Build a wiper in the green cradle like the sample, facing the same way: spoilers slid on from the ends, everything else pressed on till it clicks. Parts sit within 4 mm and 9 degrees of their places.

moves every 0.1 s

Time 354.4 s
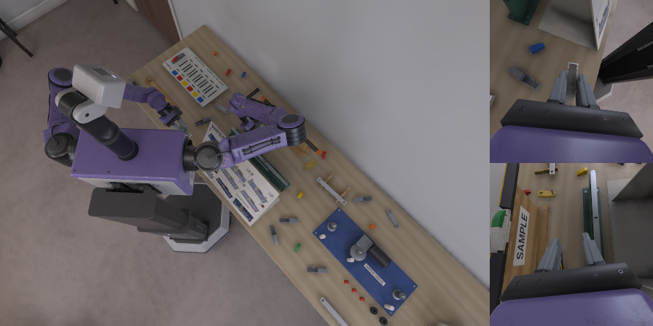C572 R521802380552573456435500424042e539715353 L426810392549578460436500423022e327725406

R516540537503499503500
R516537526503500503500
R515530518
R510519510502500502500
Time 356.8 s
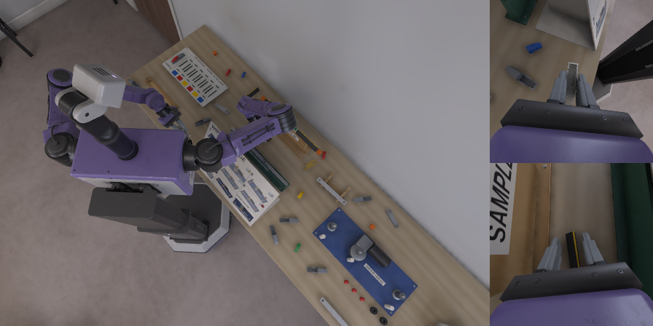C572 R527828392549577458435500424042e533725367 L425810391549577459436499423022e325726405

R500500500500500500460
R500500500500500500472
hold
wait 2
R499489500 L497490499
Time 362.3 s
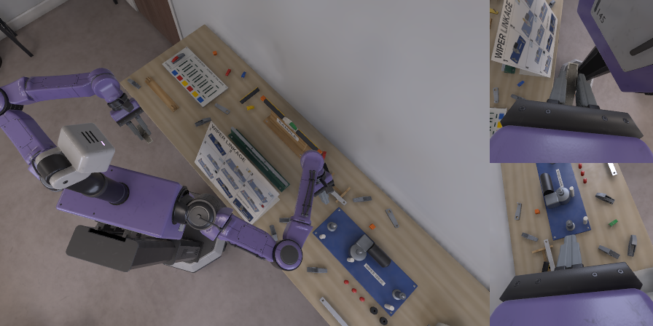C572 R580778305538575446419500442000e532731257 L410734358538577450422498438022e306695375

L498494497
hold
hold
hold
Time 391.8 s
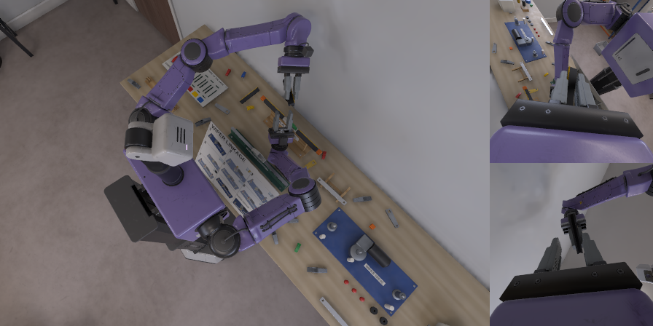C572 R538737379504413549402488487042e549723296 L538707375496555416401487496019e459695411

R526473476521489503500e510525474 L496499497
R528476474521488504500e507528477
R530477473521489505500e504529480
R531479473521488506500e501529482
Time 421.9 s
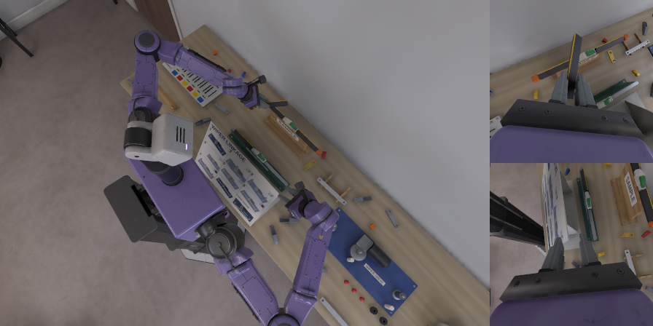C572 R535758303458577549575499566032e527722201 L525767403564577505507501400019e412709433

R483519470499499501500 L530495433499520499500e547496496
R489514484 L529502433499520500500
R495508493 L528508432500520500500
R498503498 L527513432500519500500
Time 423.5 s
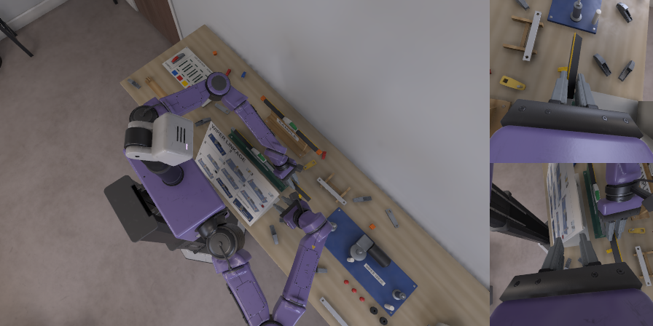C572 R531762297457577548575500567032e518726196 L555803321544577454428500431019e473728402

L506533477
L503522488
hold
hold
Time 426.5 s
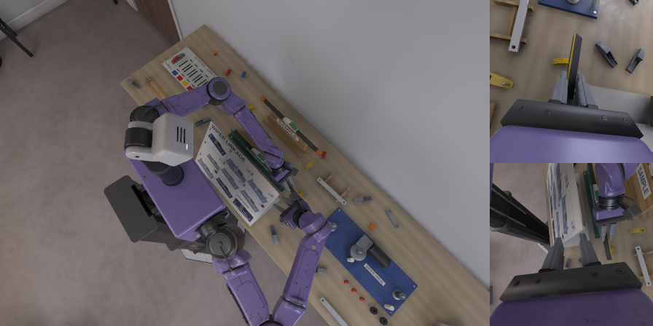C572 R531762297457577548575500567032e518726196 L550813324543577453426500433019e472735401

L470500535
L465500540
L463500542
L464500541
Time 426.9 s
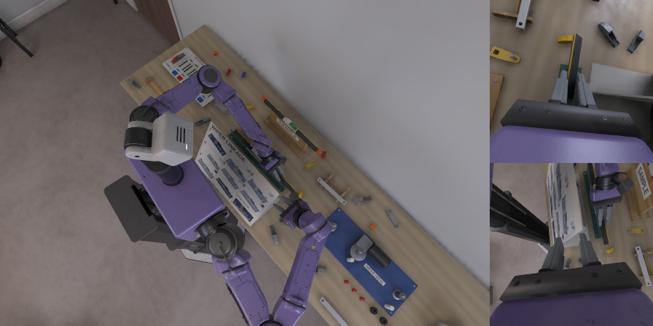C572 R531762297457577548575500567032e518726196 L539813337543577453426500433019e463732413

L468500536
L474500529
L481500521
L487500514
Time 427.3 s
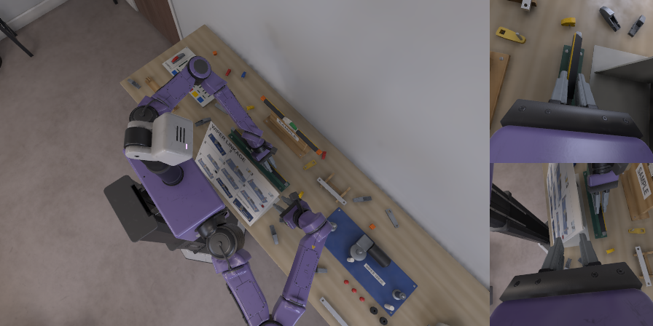C572 R531762297457577548575500567032e518726196 L530813346543577452426500433019e453730421

L491500509
L495500506
hold
hold
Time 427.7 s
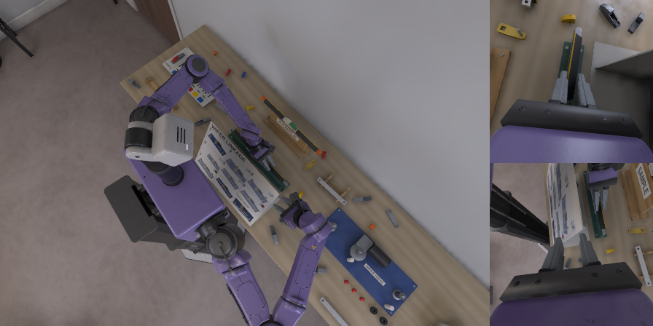C572 R531762297457577548575500566032e518726196 L529813348543577452426500433019e451729423

hold
hold
L499500501500500500500
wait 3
L499500501500500500517
hold
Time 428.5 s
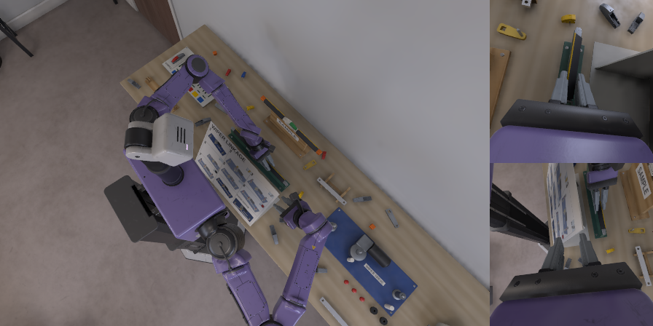C572 R531762297457577548575500567032e518726196 L529813348543577452426500433027e451729423

hold
hold
hold
hold
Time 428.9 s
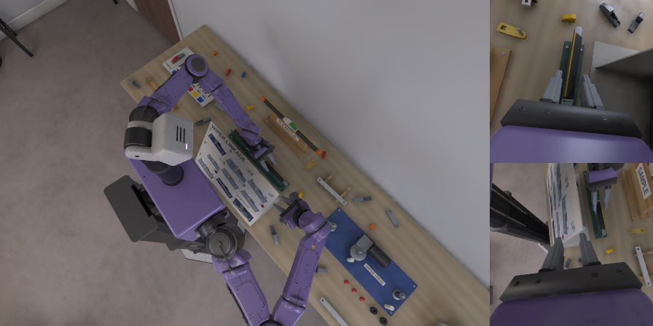C572 R531762297457577548575500567032e518726196 L528813348543576452426500433036e450729423

hold
R505499500500504500500 L499488501500499500506
R511499500500509500500 L498476504
R519499499501515500500 L494462515500495500500
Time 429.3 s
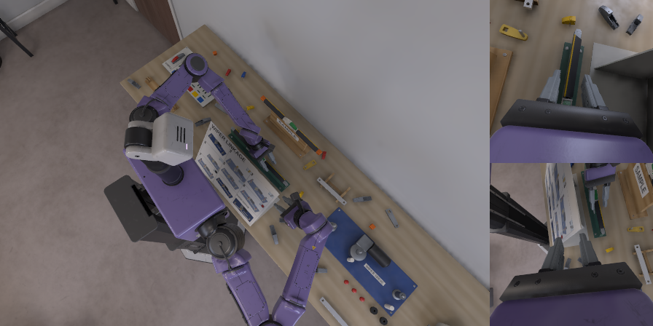C572 R533762297459577549577501564032e517726196 L528810349544576452426500432042e450727424

R524499499501519500500 L489456528500492500500
R528499499501522500500 L484456543500489499500
R530498500501524500500 L480461553499488499500
R531498500501525500500 L477468560499487499500
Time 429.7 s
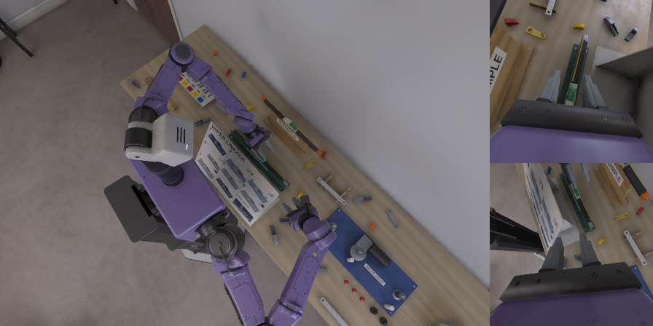C572 R542762297471576558590500544032e513728194 L524796361549576458434501425042e436719430

R531498499501525500500 L476473562499487499500
R531498498501524500500 L476477563499487499500
R531498497501524500500 L475479564499488499500
R532498497501524500500 L475480565499488500500
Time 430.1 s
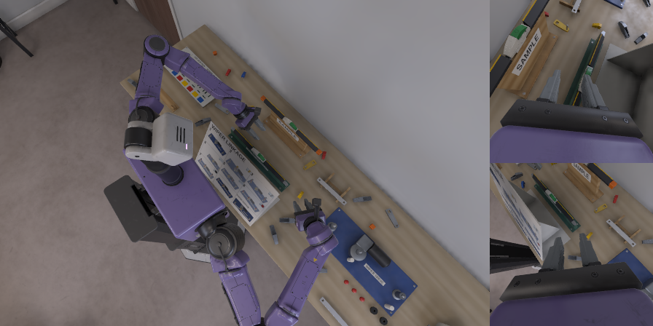C572 R552761297489575565599500516032e510730193 L516787381556575465446500416042e413715433

R532499497501524500500 L475481566499487500500
R532499497501524500500 L475482567499487499500
R531498497501524500500 L474484567499487499500
R531498497501525499500 L474484567500487499500
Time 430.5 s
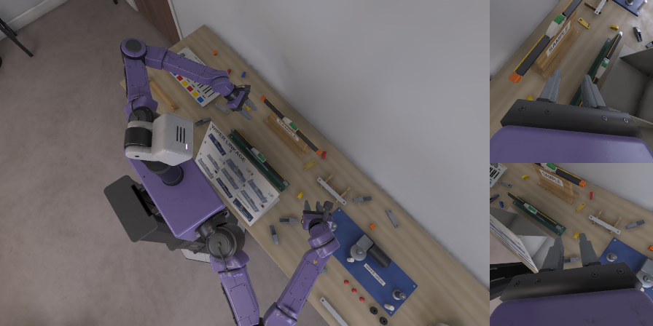C572 R563761296507574566599501489032e509731193 L507780403562574472459500409042e393717431

R531498496501525499500 L474485567500487499500
R531498496500524499500 L474485568500487499500
R531498496501524499500 L474486568500487499500
R532498496501524499500 L474486568500487499500
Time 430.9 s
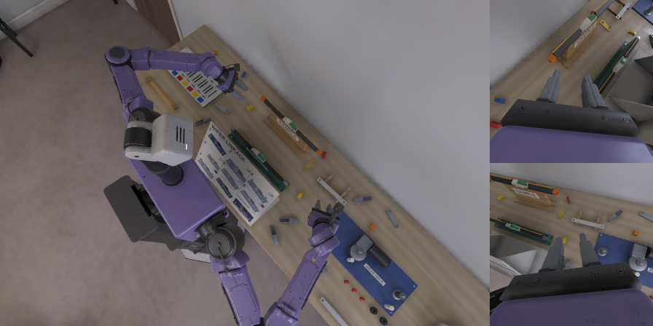C572 R573760295526574562592500461032e510730193 L498775426566573482473500404042e380721425

R532499495501525499500 L474486567500487499500
R531499494501525500500 L474486567500487499500
R531498494501525499500 L474486567500488499500
R531498494500524499500 L473487568500487499500
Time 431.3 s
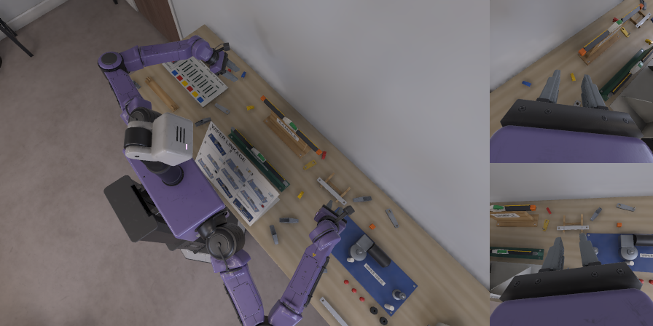C572 R584760293543573553577501437032e514729194 L489770448569572491488500401042e374723421

R530498494500524499500 L474487568500487499500
R530498494500524499500 L473487567500487499500
R530498494501525499500 L474487567500487499500
R530498493501525499500 L473487567500487499500
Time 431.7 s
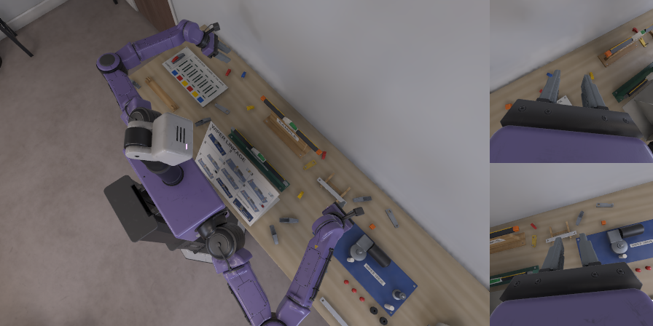C572 R594759291557573539557500418032e521726197 L480766471571571501502500400042e373724421

R530498493501525499500 L473488567501487499500
R529498493500524499500 L473488567501487499500
R529498493500524499500 L474487568501487499500
R528498493500524499500 L473487568501487499500
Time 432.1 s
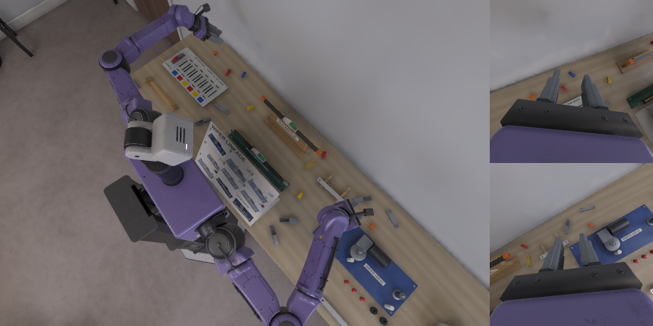C572 R604759289566572522532501405032e529722202 L470762493571570512517500401042e377721423

R528498493500524498500 L474488567501487499500
R528498493500524498500 L474489564501488499500
R528498492499524499500 L476490559501489499500
R527499492499525499500 L480491550e535493512
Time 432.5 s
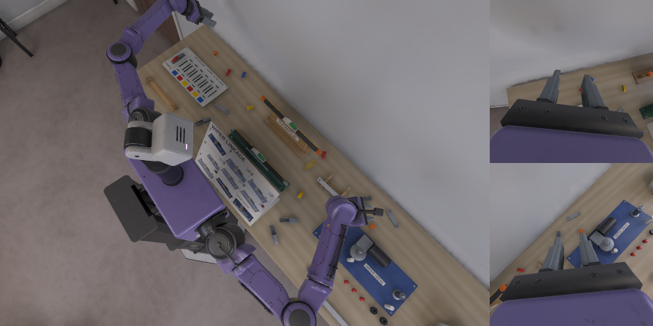C572 R614758287571571503504500400032e537718210 L461758515569569522530500405042e386717428

R527499492500525499500 L485494538
R526499493500524499500e524492531 L492497523500498500500
R526498493500524499500 L497498511
R526498493499524499500
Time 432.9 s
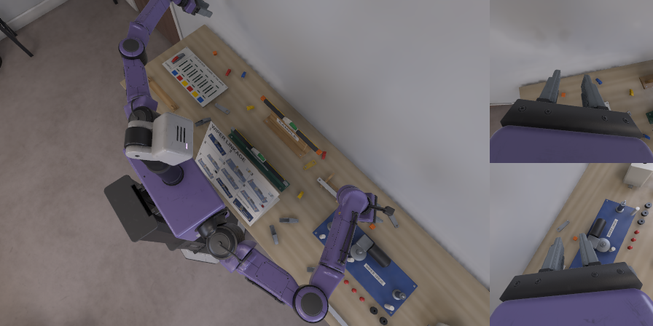C572 R623758284569570483476500403032e545715220 L457756525569569524534500406042e395715431

R525498492499524499500
R525497493499524499500 L500500500
R525497493500524499500
R525498494499524498500
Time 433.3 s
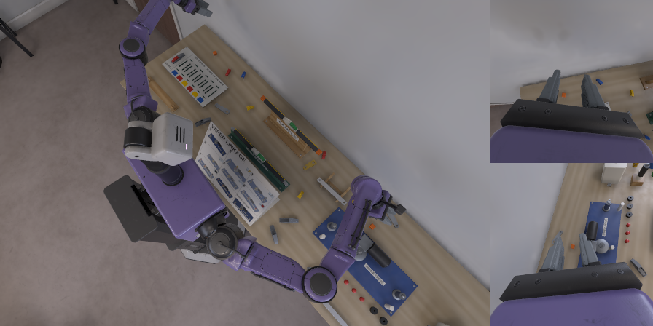C572 R632757282562570463449500414032e552712232 L457756525569568525534500406042e395715431

R524498494499524499500
R522498494499523499500
R521497494500521499500
R522498495500516499500
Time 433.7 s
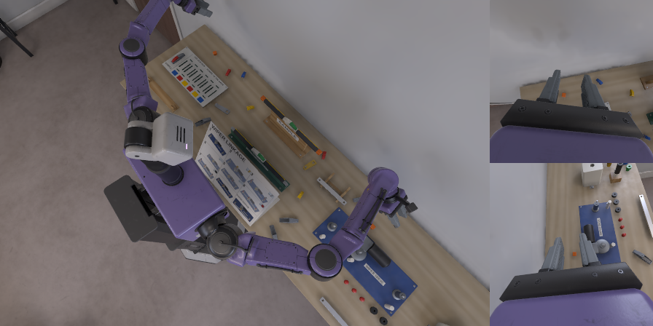C572 R640757280550569447428500431032e556711247 L457756525568569525534500406042e395715431

R522498496500511499500
R516499497
hold
R503499499
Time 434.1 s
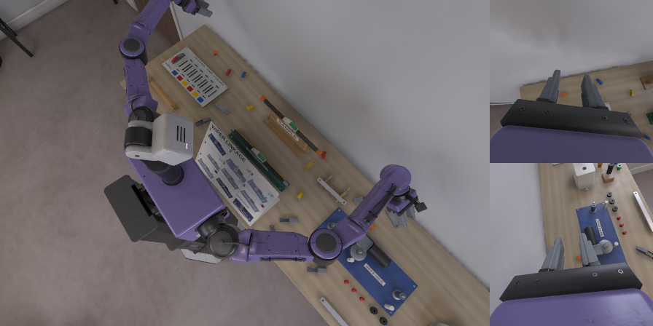C572 R646756279545569443421500438032e557712256 L457756525568569525534500406042e395715431

hold
hold
hold
R500502500 L500501500
R500505500e500506501 L500505500e499506500
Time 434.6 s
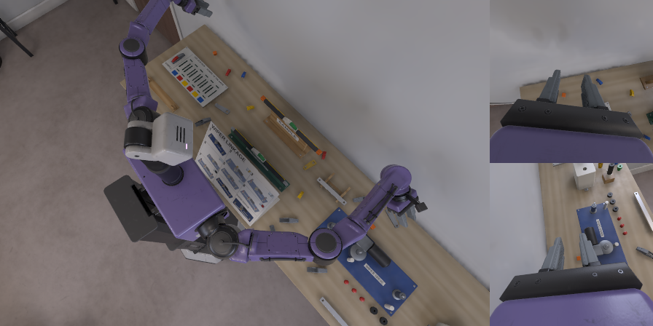C572 R646756279545568443422500438032e557712256 L457756525569569525534500406042e395715431

R500511500e500513501 L500511500e499513500
R500518500e500520501 L500518500e499520500
R500525500e500524500 L500525500e499524500
R500531500e500528500 L500531500e500527500
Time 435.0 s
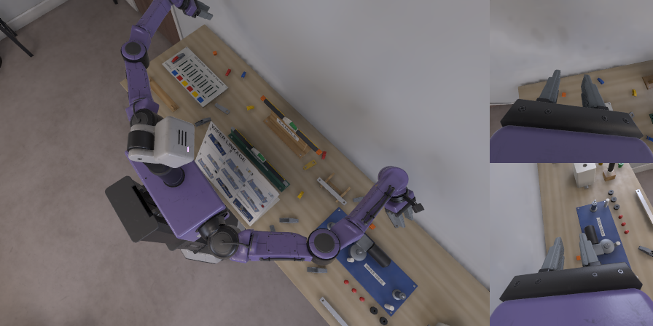C572 R646762279545568443422500438032e557717256 L457761525569568525534500406042e395721431

R500532500e500529500 L500532500e500528500
R500531500e500529501 L500531500e500528500
R500528500e500528500 L500528500e500528500
R500526500e500526500 L500526500e500527499
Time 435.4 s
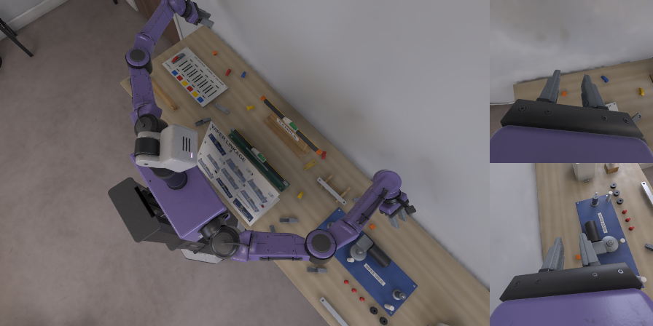C572 R646772279545568443422500438032e557727256 L457772525569568525534500406042e395730431

R500525499e500526500 L500526500e499526500
R500525499e500525500 L499525500e499525500
R500524500e500525500 L500524500e500525499
R500525500e500525501 L500524500e499525500
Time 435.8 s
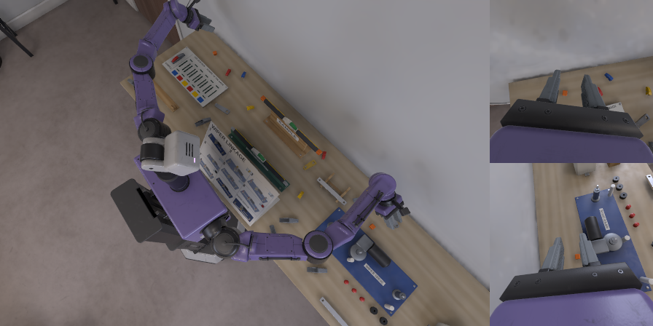C572 R646781279545568443422500438032e557736256 L457781525569568525534500406042e395739431

R500524500e500525501 L500524500e500524500
R500526500e500526500 L500526500e500526499
R500526500e500527500 L500526500e499527500
R500524500e500525500 L500524500e499525500
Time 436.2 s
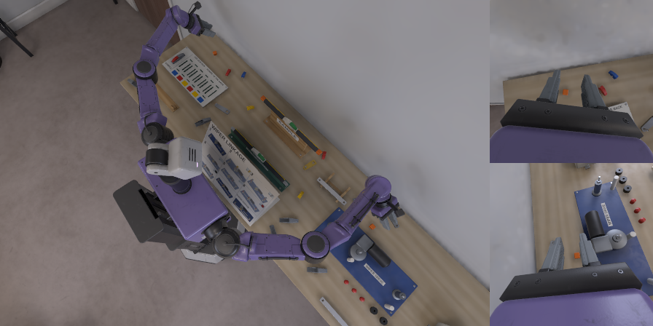C572 R646790279545568443422500438032e557744256 L457789525569568525534500406042e395748431

R500520500e500521500 L500520500e500522499
R499522500e500522501 L500522500e499522500
R499523500e500523501 L500522500e499522500
R500523500e500523500 L500523500e500523499
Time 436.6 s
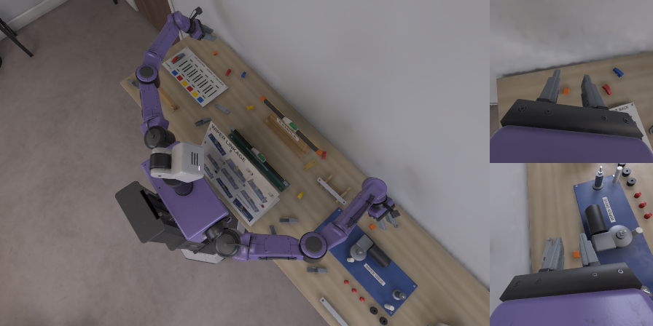C572 R646797279545568443422500438032e557752256 L457797525569568525534500406042e395756431

R500521500e500522500 L500521500e500522499
R500518499e500522500 L500518500e500522499
R500512500e500516501 L500512500e500517499
hold
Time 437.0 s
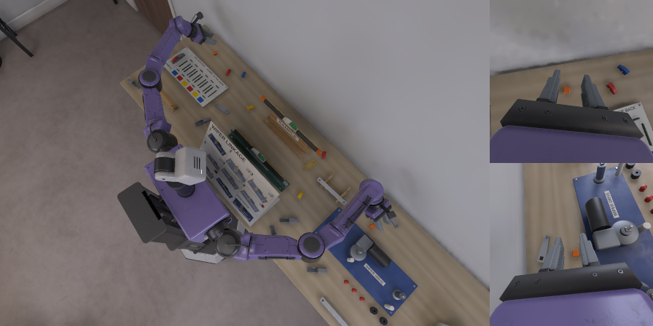C572 R646803279545568443422500438032e557759256 L457803525569569525534500406042e395763431

L500502500
hold
hold
R500501499
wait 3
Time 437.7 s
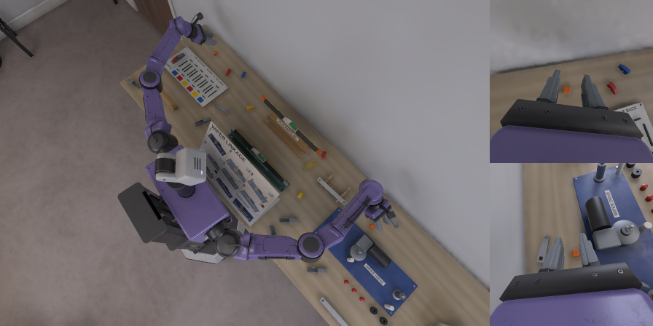C572 R646804279545568443422500438032e557760256 L457804525569568525534500406042e396764431

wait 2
R500507500
R500515500
R500524500
R500529500499500500500
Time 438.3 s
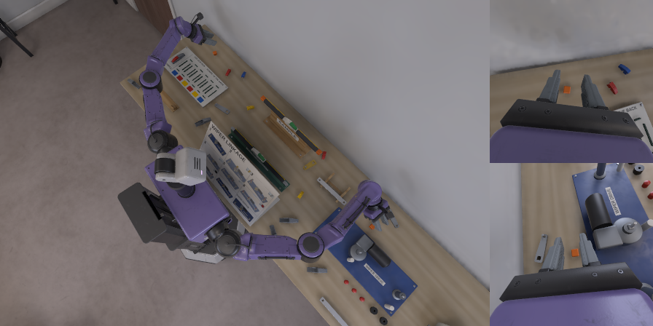C572 R646808279545568443422500438032e557761256 L457804525569568525534500406042e396764431

R500527500
R500523500
R500514500
hold
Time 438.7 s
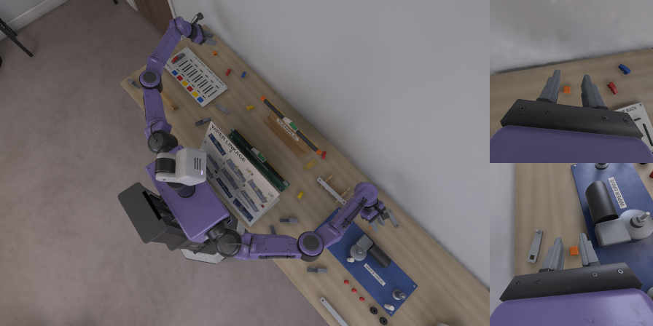C572 R646816279545568442421499438032e558765257 L457804525569569525534500406042e396764431

hold
hold
hold
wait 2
R501512500
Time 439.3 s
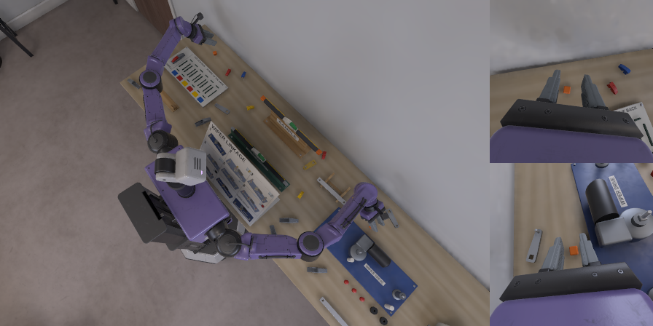C572 R646816279545568442421500438032e558765257 L457804525569568525534500406042e396764431

R501523500501500500500
R501529500
R501526500
R500519500
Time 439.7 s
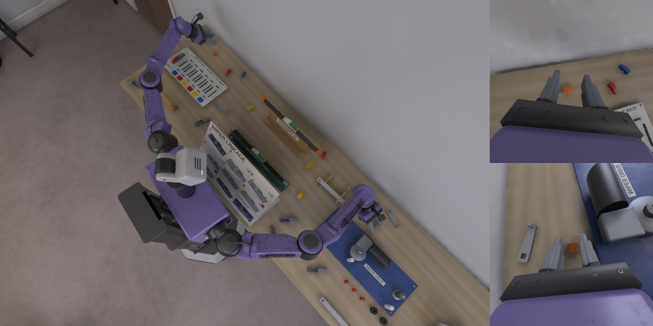C572 R646825279545568443421500438032e558769258 L457804525569569525534500406042e396764431

R500513500
hold
hold
hold
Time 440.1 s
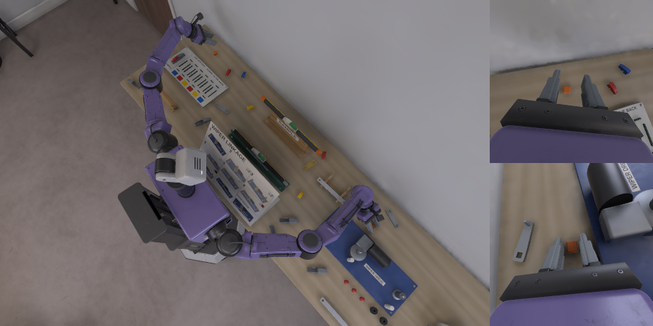C572 R646828279545568443421500438032e558771259 L457804525569569525534500406042e396764431

hold
R499500500500500500468
hold
hold
R500500499
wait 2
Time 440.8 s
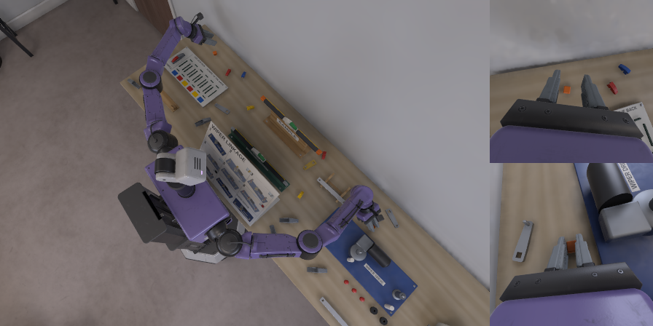C572 R646828279545568443421500438020e558771259 L457804525569568525534500406042e396764431

hold
L500506499
L500513499500499500500
L501523500
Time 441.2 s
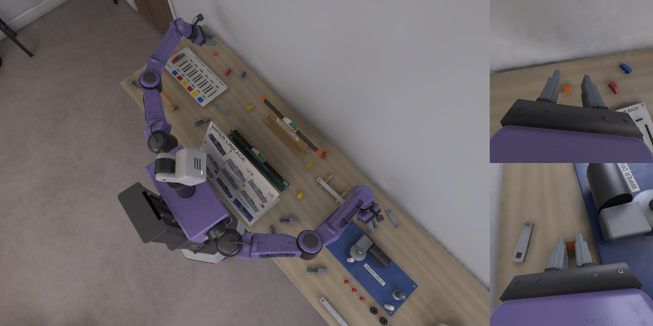C572 R646828279545568443421500438020e558771259 L457806525568568525535500406042e395764431

L501528500500498500500
L501527500501498500500
L500522500
L500514500
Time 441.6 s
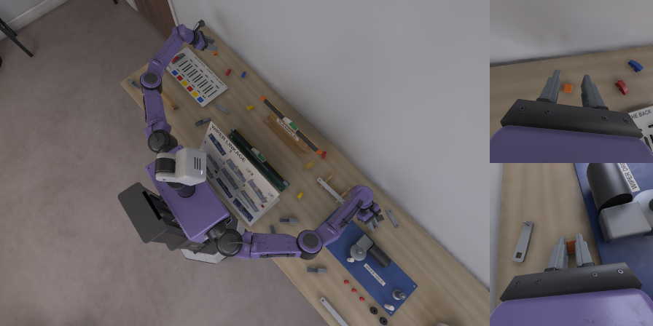C572 R646828279545568443421500438020e558771259 L458815525568568527536500407042e395767431

hold
hold
hold
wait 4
L500512500
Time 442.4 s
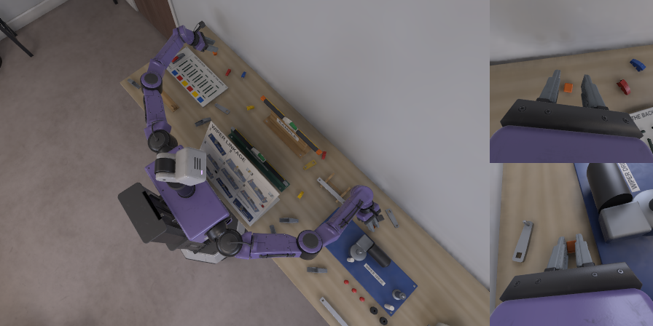C572 R646828279545568443421500438020e558771259 L458816525568568527536501407042e395767431

L500523500499500499500
L500530500
L500527500
L500519500
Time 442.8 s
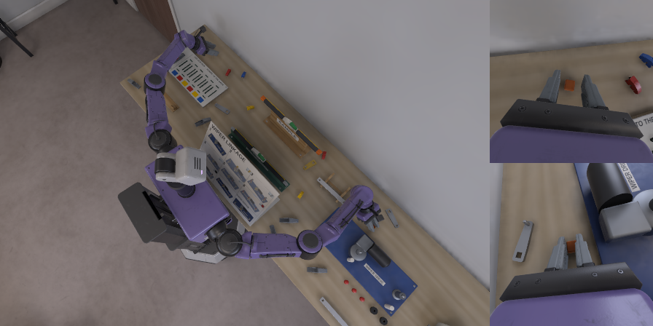C572 R646828279545568443421500438020e558771259 L458825525569568526536499407042e397770432

L500512499
hold
hold
L500501500
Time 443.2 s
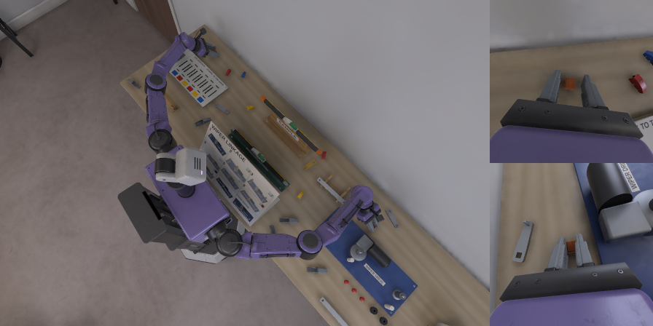C572 R646828279545568443421500438020e558771259 L458827525569568526536499407042e398771432

hold
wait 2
L500500500500500500460
L500500500500500500460
L500500500500500500476
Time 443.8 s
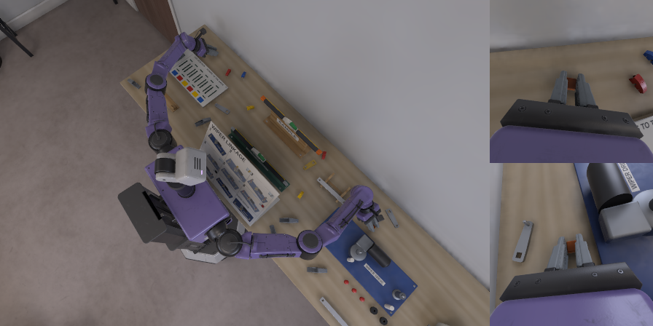C572 R646828279545568443421500438020e558771259 L458827525569568526536499407020e398771432

hold
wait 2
R500489500 L499488500500501500500
R500478501500498500500 L500475497500502500500
R499471504500492500500 L503460484500508500500
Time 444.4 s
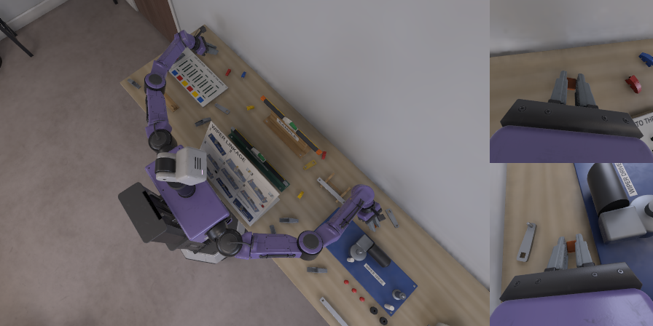C572 R646823279546568443422500437020e558769258 L458823525569568525535499406019e397770432

R498470506500484500500 L506453468500514500500
R496473509500479500500 L509456451500518500500
R493475511500476500500 L512465438500520500500
R489477513500475500500 L513475430500521500500
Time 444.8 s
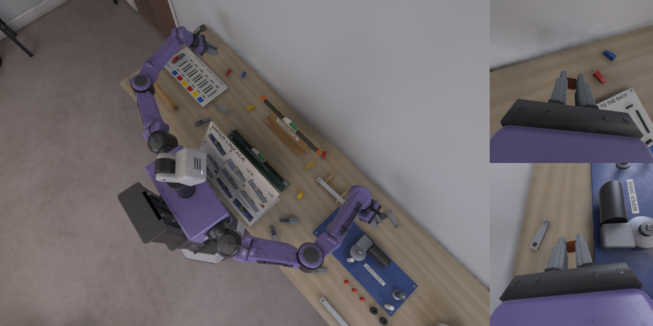C572 R645814282558568456439500420020e557764248 L461809509572568512516500401019e386766428

R486479514500475500500 L514481426499522500500
R484480514500476500500 L514485425499522500500
R483482515500476500500 L514488424499521500500
R481484515500476500500 L514490424499521500500
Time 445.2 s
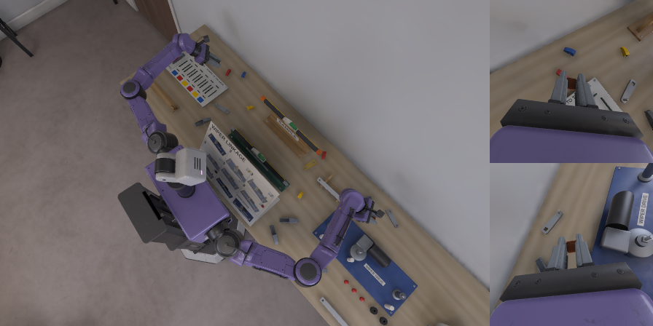C572 R639808287568568474464500407020e553762235 L466804484573568494492500400019e375770422

R480486515500475500500 L513492424499521500500
R478487515500475500500 L513493424499522500500
R477488515501475501500 L512495423499522500500
R477489515501476501500 L513496423499522499500
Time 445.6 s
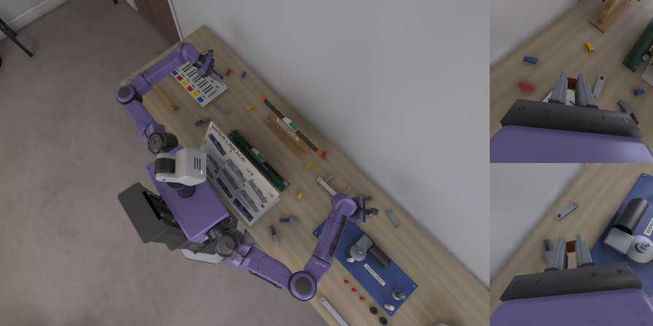C572 R632803292573568495493500400020e548762225 L471802459569568477469500405019e369773418

R476489515500476501500 L512497423499522499500
R475491516500475500500 L512499424499522500500
R474492516500475500500 L512500424499521500500
R474492516500475500500 L512501424499521500500
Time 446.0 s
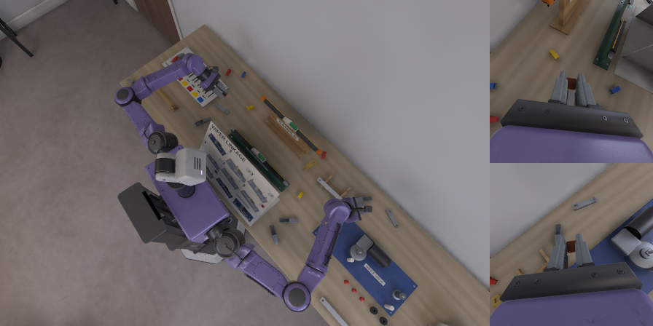C572 R623800297571568516521500402020e543764217 L475802434562568461447500415019e367774417

R473492515500475500500 L511501424499521500500
R472493515500475500500 L510502427499520500500
R472495515501475500500 L509504433499519500500
R472495515501476501500 L508507445499514500500
